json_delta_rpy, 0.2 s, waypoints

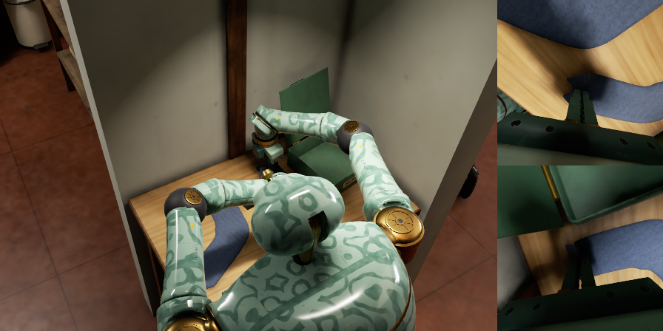R 628 -292 29, -1 -13 -99, -100 0 1, 6. L 390 -158 27, 2 0 -100, 58 -81 1, 3. Base. Camera -269 352 1221, 57 -36 -74, -52 -85 1

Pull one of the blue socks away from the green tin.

{"right": {"position": {"x": -3.3, "y": 15.5, "z": 21.1}, "rotation": {"roll": 0.5, "pitch": 0.1, "yaw": -0.5}, "grip": 0.02}, "left": {"position": {"x": 3.1, "y": 14.4, "z": 21.0}, "rotation": {"roll": 0.0, "pitch": 0.1, "yaw": -0.6}, "grip": 0.01}, "base": {"forward": -0.1, "left": 0.1, "turn_left": 0.0}}
